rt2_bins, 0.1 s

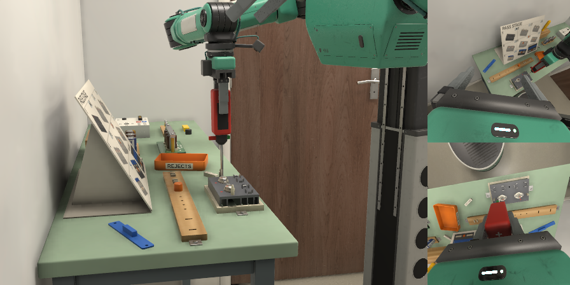R 508 4 217, -1 0 -100, 27 96 0, 42. L 612 310 422, 45 -61 -65, -80 -60 0, 110. Base. Camera 1067 1077 388, -44 -87 -21, -89 45 -1

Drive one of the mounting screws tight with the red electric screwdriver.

0 128 128 130 128 128 131 182 128 128 128 128 128 128 0 128 128 128
